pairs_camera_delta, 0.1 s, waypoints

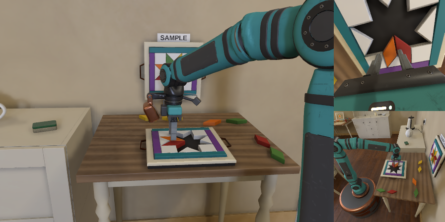R 21 86 933, -2 95 31, 10 31 -95, 46. Base. Camera 424, 1 -95 -31

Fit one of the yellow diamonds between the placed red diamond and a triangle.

position x=-1 y=-11 z=+1 rotation rx=-0.1 ry=-0.2 rz=-0.2 grip=+8 | base forward=+0 left=+0 turn_left=+0.0
